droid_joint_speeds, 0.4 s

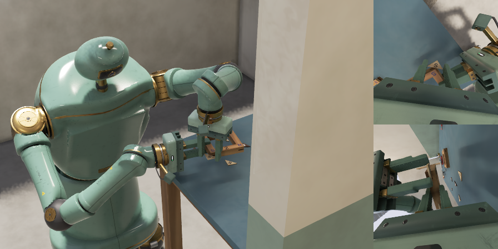R joints 87 6 -46 103 -126 48 71, 615 157 905, 22 98 -1, -1 0 -100, 19. L joints 146 21 -87 67 -127 142 -63, 665 139 914, 0 -1 -100, -84 -54 1, 39. Torso joints 13. Camera 1627 -477 1759, -73 41 -55, 51 86 -3

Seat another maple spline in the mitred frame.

[0.00, 0.00, 0.00, 0.00, 0.00, 0.00, 0.00, 0.91, -0.02, 0.02, 0.01, 0.04, 0.00, -0.01, 0.03, 0.75, 0.000]
